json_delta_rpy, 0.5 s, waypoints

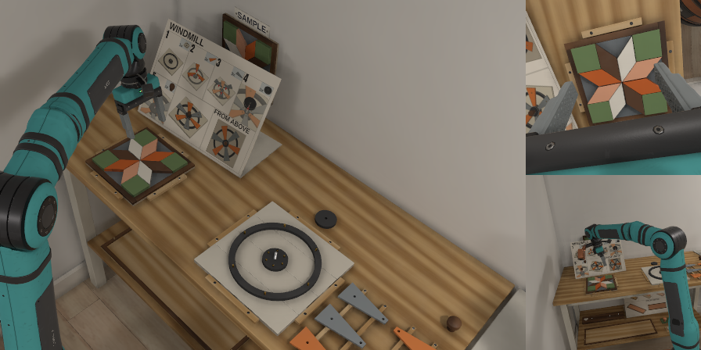R 553 421 181, 4 -23 -97, -98 -18 0, 90. Camera 74 -638 1176, 45 54 -71, 81 -59 7

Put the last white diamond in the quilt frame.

{"arm": {"position": {"x": -0.3, "y": -7.2, "z": 5.4}, "rotation": {"roll": -0.4, "pitch": 0.0, "yaw": -0.1}}}
